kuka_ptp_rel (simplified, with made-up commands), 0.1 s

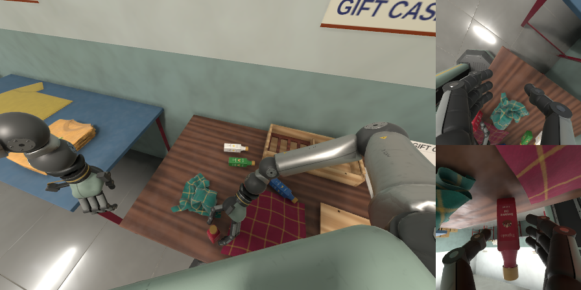R joints 70 49 -117 118 -31 13 -60, 261 -42 873, -38 67 -64, -87 -49 0, 62, tips 0 -40 144, 23 39 147, 0 39 147, -23 39 146. L joints 123 58 -132 128 -70 6 -26, 410 302 1014, -1 0 -100, 100 -1 -1, 56, tips 0 38 145, 23 -36 146, 0 -36 146, -23 -36 146. Torso joints 811. Base. Head -12 50. Camera 130 -15 1533, 63 -13 -77, -21 -98 0

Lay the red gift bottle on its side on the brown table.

R: PTP_REL {A1 -0.14, A2 -0.10, A3 -0.04, A4 -0.14, A5 0.09, A6 -0.04, A7 -0.10}
R: GRIP(42.0)
R: SET_thumb({thumb_x 0.0, thumb_y 3.4, thumb_z 0.0})
R: SET_index({index_x 0.0, index_y -3.4, index_z 0.0})
R: SET_middle({middle_x 0.0, middle_y -3.4, middle_z 0.0})
R: SET_ring({ring_x 0.0, ring_y -3.4, ring_z 0.0})
L: GRIP(55.3)
